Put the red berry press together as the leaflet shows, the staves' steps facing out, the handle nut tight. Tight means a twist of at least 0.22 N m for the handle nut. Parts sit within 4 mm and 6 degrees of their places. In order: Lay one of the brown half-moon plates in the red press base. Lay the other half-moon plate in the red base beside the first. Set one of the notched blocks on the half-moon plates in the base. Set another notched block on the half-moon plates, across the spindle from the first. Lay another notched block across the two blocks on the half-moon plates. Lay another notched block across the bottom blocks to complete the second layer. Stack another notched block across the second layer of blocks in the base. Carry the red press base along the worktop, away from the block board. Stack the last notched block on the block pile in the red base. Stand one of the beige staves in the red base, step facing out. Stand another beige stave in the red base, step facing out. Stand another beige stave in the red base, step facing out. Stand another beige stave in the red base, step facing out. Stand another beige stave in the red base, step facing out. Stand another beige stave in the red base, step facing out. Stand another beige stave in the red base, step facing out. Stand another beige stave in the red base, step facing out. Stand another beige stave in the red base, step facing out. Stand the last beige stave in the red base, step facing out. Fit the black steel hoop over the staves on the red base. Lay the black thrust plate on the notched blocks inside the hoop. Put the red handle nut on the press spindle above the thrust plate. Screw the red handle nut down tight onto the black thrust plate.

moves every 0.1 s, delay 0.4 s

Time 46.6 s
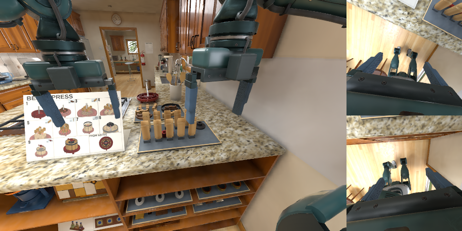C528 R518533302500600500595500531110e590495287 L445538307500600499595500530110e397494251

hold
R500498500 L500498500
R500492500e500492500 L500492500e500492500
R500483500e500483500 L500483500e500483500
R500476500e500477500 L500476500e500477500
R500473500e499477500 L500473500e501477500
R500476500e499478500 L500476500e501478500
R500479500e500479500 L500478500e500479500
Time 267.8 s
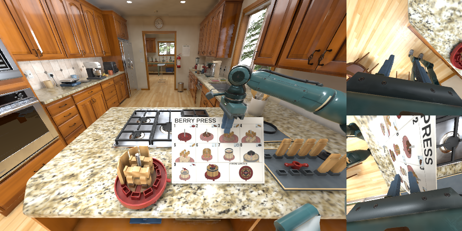C528 R557572345502600500503500600026e609535294 L367568273499600498590502544053e362540204

R568506508500500493500
R569508509500499493500
R567511510500499493500
R567514512500499494500
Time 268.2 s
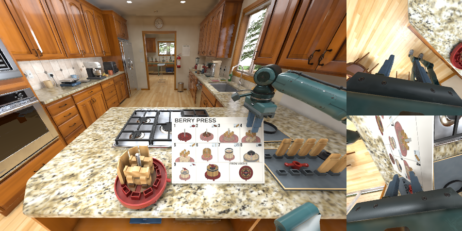C528 R582573347511599500502500600029e614539286 L367568273499600498590502544053e362540204

R565518514500499494500
R563521515501500495500
R557527518501500496500
R548531519e491497515
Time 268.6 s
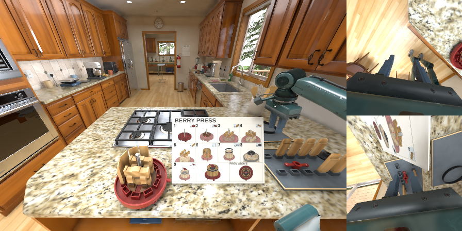C528 R611576350520598499501500600029e618542280 L367568273499600498590502544053e362540204

R534529518e490496517
R521521514501500498500e491496514
R510512508e495500508
hold
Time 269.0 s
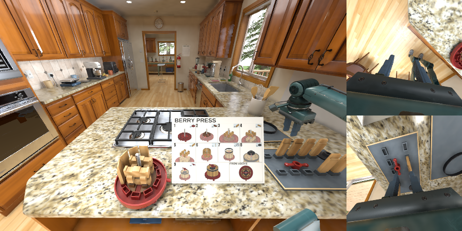C528 R636587356524597499500501600029e617543281 L367568273499600498590502544053e362540205

R500501501
hold
hold
hold
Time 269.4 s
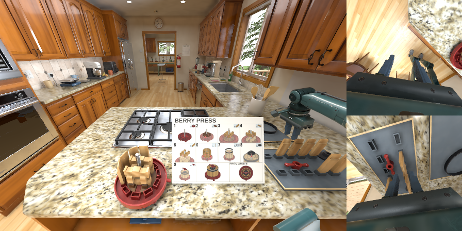C528 R643594361526597499500501600029e614542287 L367569273499600498590502544053e362540204

R500500501
hold
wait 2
R499506499
R499513499500501499500
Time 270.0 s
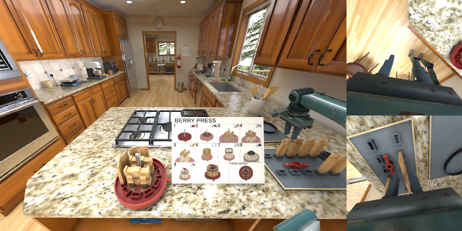C528 R643594361526597500500500600029e614542287 L367568273499600498590502544053e362540204

R500516499
R500515499
R500513499
R500511500500501500471
R500506500
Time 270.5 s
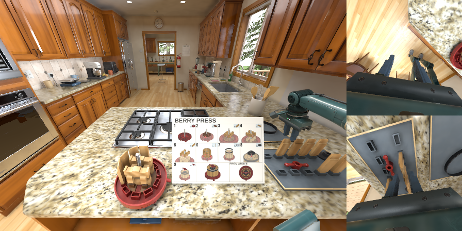C528 R643597361527596500501500600029e614543287 L367568273499600498590502544053e362540204

hold
hold
R500500500
hold
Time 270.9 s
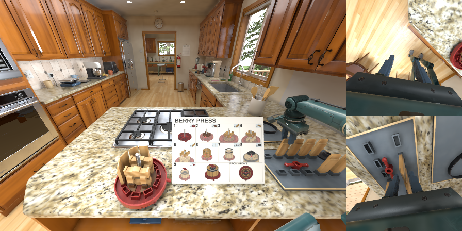C528 R643603361527596499502500600028e614544287 L367568273499600498590502544053e362540204

R500499500
R499491500
R499482500
R500479500
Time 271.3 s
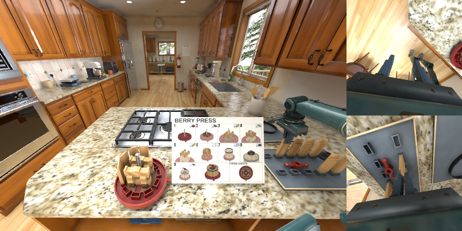C528 R643603361527596499502500600006e614544287 L367568273499600498590502544053e362540204

R499480498
R495482488
R488485476
R475487465
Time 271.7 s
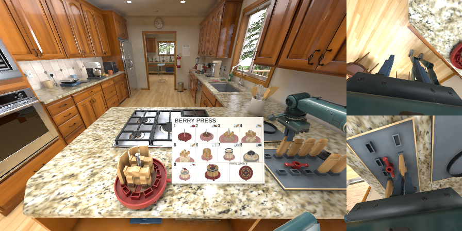C528 R643598361527596499502500600006e614543287 L367568273499600498590502544053e362540204

R463489459499502501500
R454491459499504501500
R449493460498506501500
R446495463498507501500
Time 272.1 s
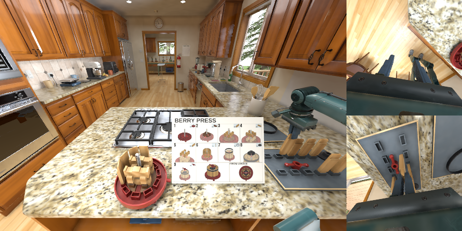C528 R639591354527596500502500600006e617544281 L367568273499600498590502544053e362540204

R444496466499507501500
R441497469499508501500e499503499
R440498471499509501500
R439498475499509501500
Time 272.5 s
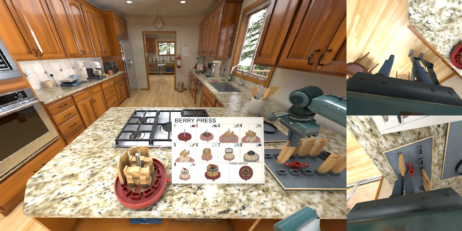C528 R620587337527596498508500600006e623548267 L367568273499600498590502544053e362540205

R438499478498509500500
R437499482498510500500
R435499484499510501500e482483540
R435499487499510501500e477480544
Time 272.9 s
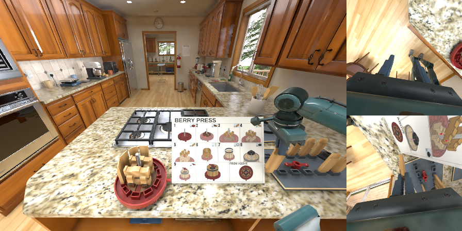C528 R595585325526596496520499598006e623548266 L367568273499600498590502544053e362540205

R435499488499511501500e470477547
R434499490499511500500e463476549
R434499492500510500500
R434500492500509501500
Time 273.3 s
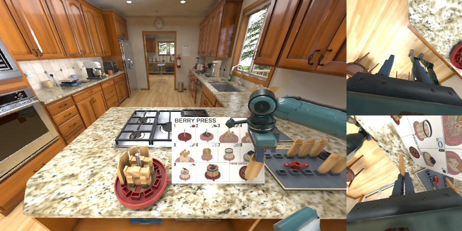C528 R569585317525596492533500594006e618544279 L367569273499600498590502544053e362540204

R434501492500509501500
R434500492499509501500
R434500493499509501500e439487530
R433500492500508501500e437486524
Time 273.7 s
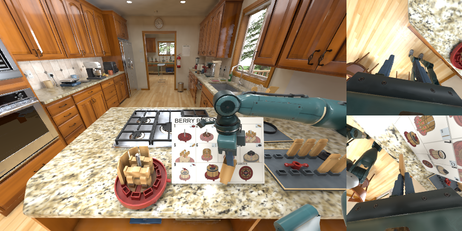C528 R538585313524596488547499588006e598532304 L367569273499600498590502544053e362540204

R434501490500507500500
R433501489500507501500
R434501489500506501500
R434501488e434496502
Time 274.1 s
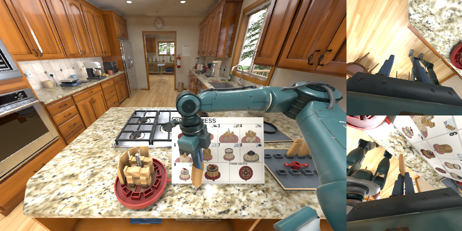C528 R514585310522596485557500582006e580528314 L367569273499600498590502544053e362540204

R434501488
R433501489
R435502490
R441503495
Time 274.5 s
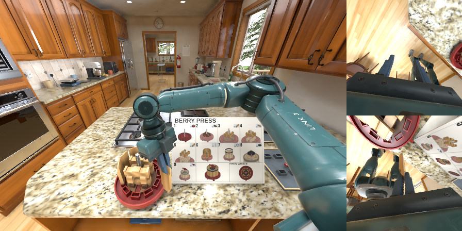C528 R486585306521596483563499577006e553526321 L367569273499600498590502544053e362540204

R450504501e454506483
R465505508e468505486
R480507514
R494509518
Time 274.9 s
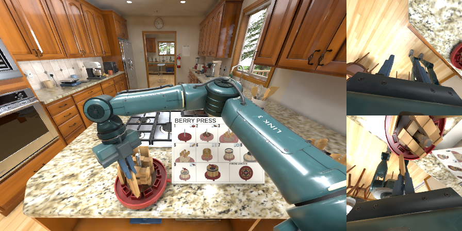C528 R460585302521596483564500577006e526526318 L367569273499600498590502544053e362540204

R503510518
R505507511
hold
R500500500501500500500
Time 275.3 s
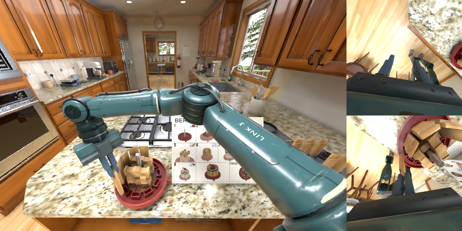C528 R447587306521596482564500577006e512529313 L367568273499600498590502544053e362540205

hold
hold
R502503501500500501500
R504506502
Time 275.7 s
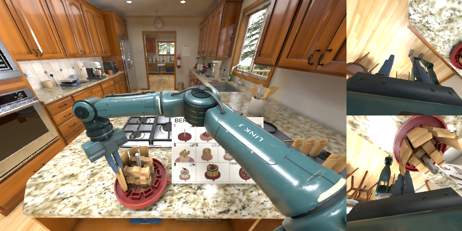C528 R449590310520596483564500577006e513531314 L367568273499600498590502544053e362540204

R503509502500500501500
R501510501
R500510500
R500511501
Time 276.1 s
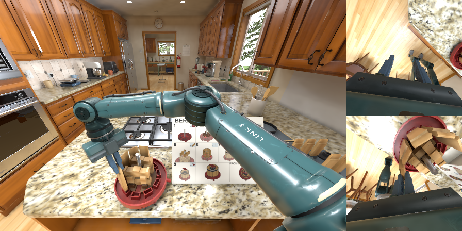C528 R449591310520597483564500577006e513531314 L367568273499600498590502544053e362540204

R500510501
R500509501
hold
R499502501
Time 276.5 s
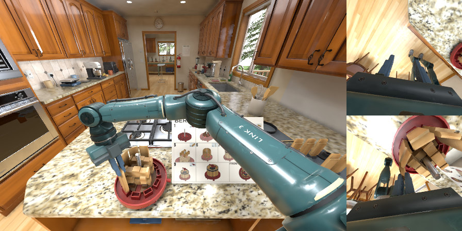C528 R450595310519597483564501577006e514533315 L367568273499600498590502544053e362540205

hold
hold
R500501500501500500510
hold
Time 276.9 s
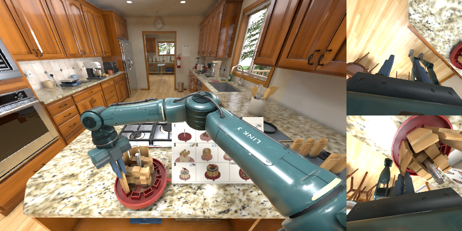C528 R450597310519597483564501577006e514535315 L367568273499600498590502544053e362540205

R500501500
hold
R500498500
R500490500
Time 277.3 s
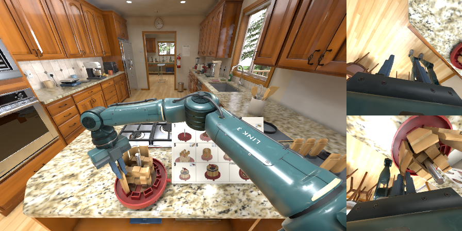C528 R450598310520597483564501577014e514535315 L367568273499600498590502544053e362540204

R500481500e501487498
R502479500
R506481501
R519485504500498500500
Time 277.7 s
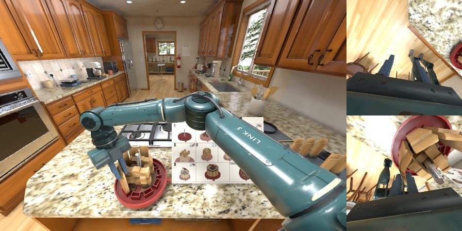C528 R450596310519597483564500577016e514534315 L367568273499600498590502544053e362540204

R533488508500495500500
R548492513500492500500
R558493515500489500500e553493513
R562495516499485499500e557493509
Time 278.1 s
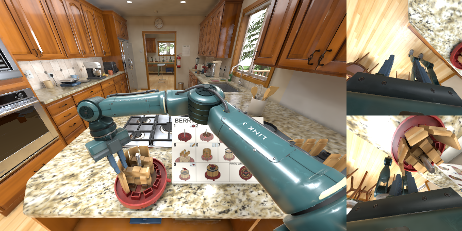C528 R453588311520597484563500578016e518529316 L367569273499600498590502544053e362540204

R563497516499483499500e557496505
R563499516499483499500e557499501
R563499516499483499500e559500496
R562501516500483499500
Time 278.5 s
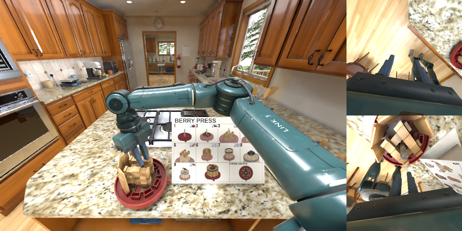C528 R473585316521597487552500585016e534527320 L367569273499600498590502544053e362540204

R562502517500483499500
R562503517500484499500
R561505516500486499500e553508480
R556507515500489499500e548508478
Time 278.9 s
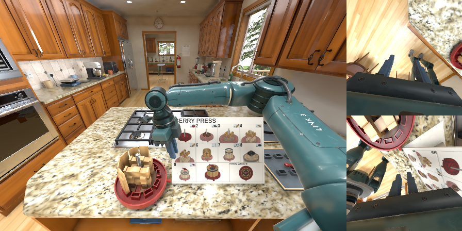C528 R499585323524597492530501596016e558526320 L367569273499600498590502544053e362540204

R549508513499493500500e539509479
R535510509
R520510505500499499500
R509507503
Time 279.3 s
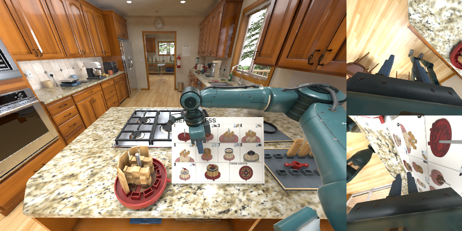C528 R528587331525597499506500600016e587530311 L367568273499600498590502544053e362540204

hold
hold
hold
B499498500
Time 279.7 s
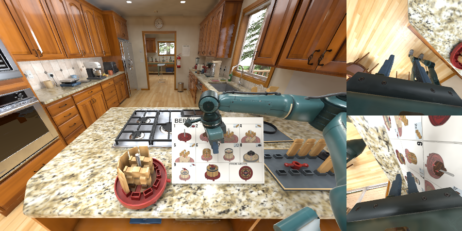C528 R539590333526597499503500600016e595533307 L367569273499600498590502544053e362540204

B498493501
B496487502
B493480503
B491474503
B490469503
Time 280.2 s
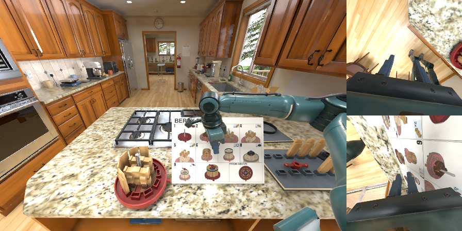C528 R539591334526597499503500600016e595534307 L368569273499600498590502544053e362540204

B489466504
B489465505
B489466505
B489468504
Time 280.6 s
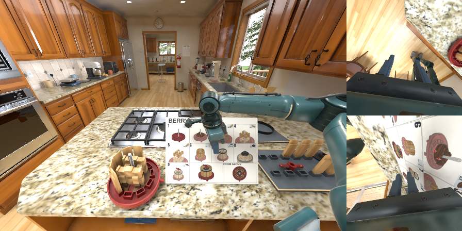C528 R539591334526597499504500600016e594534307 L367569273499600498590502544053e360540205

B490472503
B492476503
B494482502
B497489501
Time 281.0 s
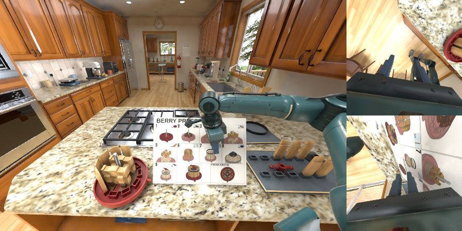C528 R539591334526597499503500600016e595534307 L367569273499600498590502544053e362540204

hold
hold
hold
hold
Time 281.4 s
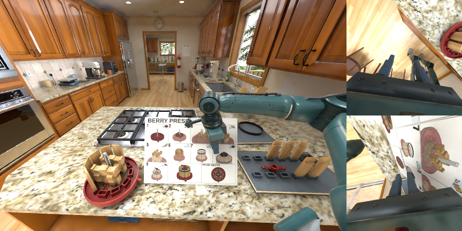C528 R539591334526597499504500600016e594534307 L367569273499600498590502544053e361540204

hold
hold
hold
R508495500
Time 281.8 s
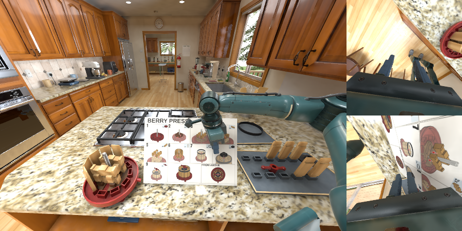C528 R539591334526597499503500600016e595534307 L367569273499600498590502544053e362540204

R518490501
R533486504
R544486507500500500503
R552489510
